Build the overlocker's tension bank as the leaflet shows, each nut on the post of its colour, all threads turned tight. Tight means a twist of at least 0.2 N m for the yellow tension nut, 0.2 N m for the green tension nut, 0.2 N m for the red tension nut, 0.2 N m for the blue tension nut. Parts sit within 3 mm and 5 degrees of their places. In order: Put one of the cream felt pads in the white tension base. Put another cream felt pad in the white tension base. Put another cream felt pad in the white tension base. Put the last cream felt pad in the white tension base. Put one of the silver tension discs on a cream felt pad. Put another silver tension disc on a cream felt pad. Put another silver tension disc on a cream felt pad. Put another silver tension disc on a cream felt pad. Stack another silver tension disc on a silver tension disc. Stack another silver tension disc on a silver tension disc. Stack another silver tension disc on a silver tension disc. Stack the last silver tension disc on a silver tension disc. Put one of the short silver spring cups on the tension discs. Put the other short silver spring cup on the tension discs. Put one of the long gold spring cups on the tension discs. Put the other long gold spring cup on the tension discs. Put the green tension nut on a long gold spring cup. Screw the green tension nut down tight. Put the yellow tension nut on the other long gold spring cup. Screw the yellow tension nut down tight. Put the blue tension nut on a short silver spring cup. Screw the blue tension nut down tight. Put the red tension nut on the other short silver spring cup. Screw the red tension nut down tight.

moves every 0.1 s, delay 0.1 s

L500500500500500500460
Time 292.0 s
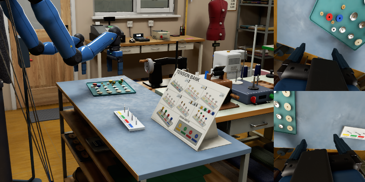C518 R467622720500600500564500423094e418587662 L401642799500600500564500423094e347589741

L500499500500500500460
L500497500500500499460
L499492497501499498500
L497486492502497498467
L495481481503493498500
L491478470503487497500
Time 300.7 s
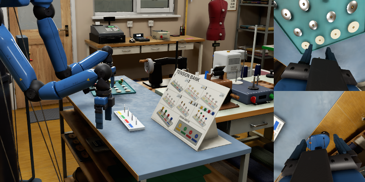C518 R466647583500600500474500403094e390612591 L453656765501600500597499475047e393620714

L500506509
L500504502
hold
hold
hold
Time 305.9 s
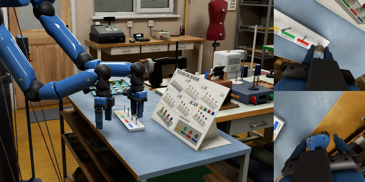C518 R466647583500600500474500403094e390612591 L502654627500600500566500425035e432594666

hold
hold
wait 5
L498501500
L497503499
L498503499
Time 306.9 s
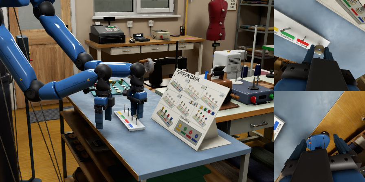C518 R466647583500600500474500403094e390612591 L502655627500600500566500425035e432594666

L499503500
L500505500
L500509500
L500512500
L500515500
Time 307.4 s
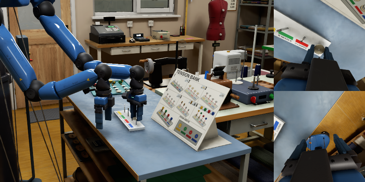C518 R466647583500600500474500403094e390612591 L501658627500600500566500425035e432594666

L499515500
L499512500
L500508500
L500504500500500500512
hold
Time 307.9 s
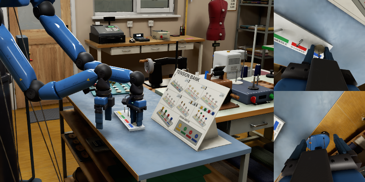C518 R466647583500600500474500403094e390612591 L501665626500600500566500425035e433594666

hold
L500500501
hold
L500498500
L499494500
L499486500
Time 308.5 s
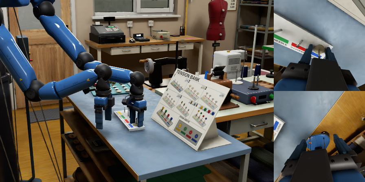C518 R466647583500600500474500403094e390612591 L501665627500600500566500425047e433593666

L499478501
L498470505
L494467513
L488475527500498500500
L482486540500496500500
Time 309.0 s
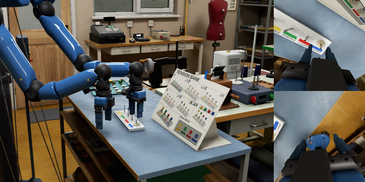C518 R466647582500600500474500403094e390612591 L500652629500600500566500425047e430597668

L478496551500495500500
L476501556500494499500
L475503557500492498500
L474502557499491498500
L475502558499491497500
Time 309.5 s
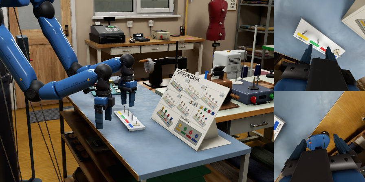C518 R466647583500600500474500403094e390612591 L488649656503600499574497433047e415612684

L475502558500490496500
L475503558500490497500
L475504558501490498500
L475507558501490500500
L475508558501491501500
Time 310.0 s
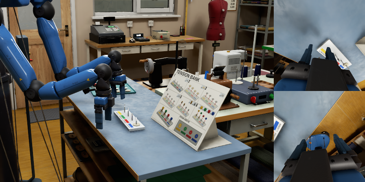C518 R466647583500600500474500403094e390612591 L474650687509600498585491447047e395621697

L474507558502491501500
L474506558502490502500
L474505558501490502500
L474505558501491501500
L474505559502492502500
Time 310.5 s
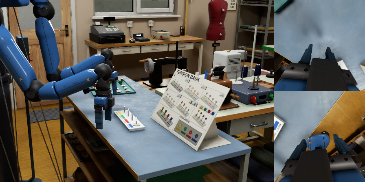C518 R466647583500600500474500403094e390612591 L460653718507600501593493463047e383623701

L474504558502492502500
L475504557501494502500
L476505554501496502500
L478505547501497502500
L482505539500499502500
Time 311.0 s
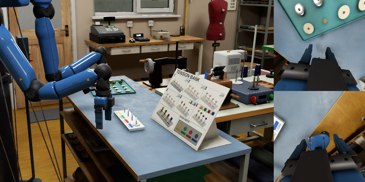C518 R466647583500600500474500403094e390612591 L446655749505600502597496475047e381623704

L487506528499500503500
R500500500 L492506518499500503500
L496505509499500502500
L498504502
L500502500500500501500
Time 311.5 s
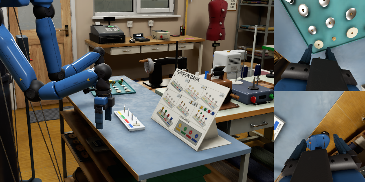C518 R466647583500600500474500403094e390612591 L439658762501600500597499476047e384622709

L500500500
hold
hold
L500501500
L500504500
L499510500
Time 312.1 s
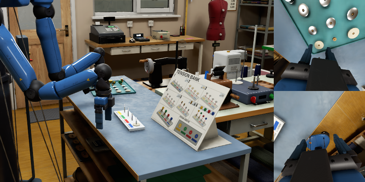C518 R466647583500600500474500403094e390612591 L439659762500600500597500476047e384622709

L499514500
L499514500
L499512500
L500508500
L500503500500500500483
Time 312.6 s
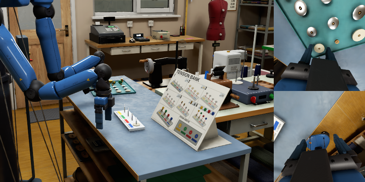C518 R466647583500600500474500403094e390612591 L439665762500600500597500476047e383622707

hold
L500500500
hold
hold
hold
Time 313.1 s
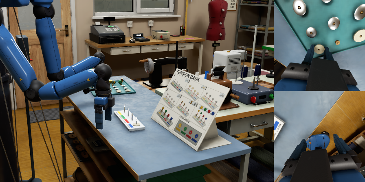C518 R466647583500600500474500403094e390612591 L439666762500600500597500476035e383622707

hold
L500498500
L500494500
L500487499501500499500
L502482496
L508481483501500499500
L515482469501501498500
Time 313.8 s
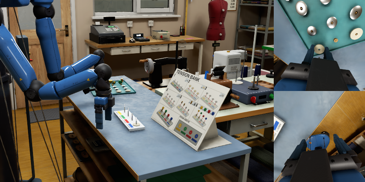C518 R466647583500600500474500403094e390612591 L439661761501600501597500476035e383622707

L520487456501504497500
L524492448501506497500
L526495444500508498500
L526496442499510499500
L526497441499510499500
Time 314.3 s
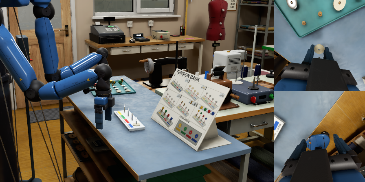C518 R466647583500600500474500403094e390612591 L451655737505600504594497467035e381623702

L527497442498511498500
L528496442498511498500
L528494441499511498500
L527493441499511498500
L527491442498511498500
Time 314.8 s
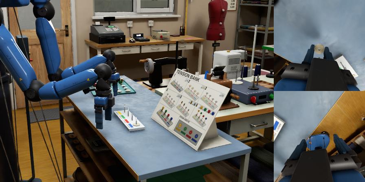C518 R466647583500600500474500403094e390612591 L466653705507600502586494449035e387622700

L527491442498511500500
L526493441499511502500
L526497441500511503500
L526499442500510503500
L526499443500508503500
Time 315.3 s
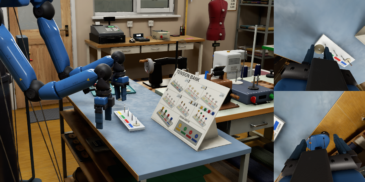C518 R466647583500600500474500403094e390612591 L481649674506600499574495432035e404618692

L525500445500507503500
L522502450500505503500
L518504458500503502500
L513508471
L508510483
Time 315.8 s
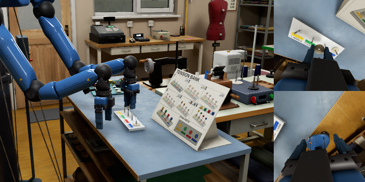C518 R466647583500600500474500403094e390612591 L493650646500600500566501425035e422607678

L504508493
L502504499
L501501500500500500500
L500500500
hold
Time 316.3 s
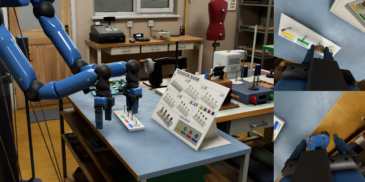C518 R466647583500600500474500403094e390612591 L496654641500600500566500425035e424604675

hold
hold
hold
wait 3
L500501500
L500503500
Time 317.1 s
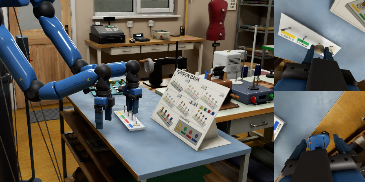C518 R466647583500600500474500403094e390612591 L496654641500600500566500425035e424604675

L500503500
L500503500
L499506500
L499509501
L500513500
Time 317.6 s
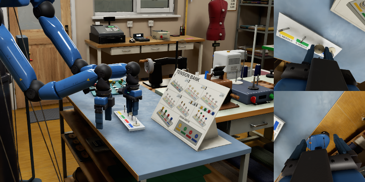C518 R466647583500600500474500403094e390612591 L496657641500600500566500425035e424605676

L500515500
L500515500
L500513500
L500508500
L500504500500500500512
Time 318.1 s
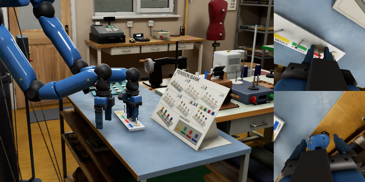C518 R466647583500600500474500403094e390612591 L496664641500600500566500425035e424605676

hold
hold
hold
hold
hold
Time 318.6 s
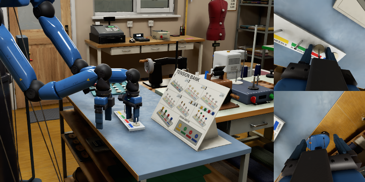C518 R466647583500600500474500403094e390612591 L496665641500600500566500425047e424605676

hold
L499498500
L499495500
L500487500
L500478501
L499470506
L497468514500499500500
